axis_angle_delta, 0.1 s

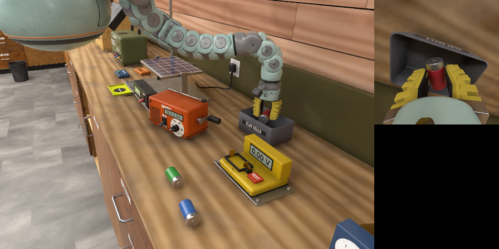R 679 -74 77, 0 -2 -100, -82 57 -1, 29. Camera 374 -957 499, 3 89 -46, 100 -4 0

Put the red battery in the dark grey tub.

position: 0.0 -0.1 -3.0; rotation: -0.61 -0.78 0.12 0.5; gripper: 2.3
